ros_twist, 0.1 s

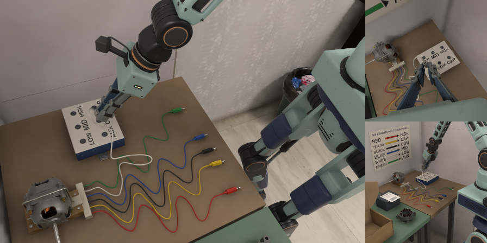R 659 -87 148, 51 -7 -86, -7 -100 3, 12. Base. Camera 641 377 705, -22 -57 -79, -96 25 10

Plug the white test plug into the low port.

twist: {linear: {x: 0.111, y: 0.004, z: -0.060}, angular: {x: 0.03, y: -0.66, z: -0.12}}
gripper: {position: 0.000}
cmd_vel: {linear: {x: 0.000, y: 0.000}, angular: {z: 0.00}}
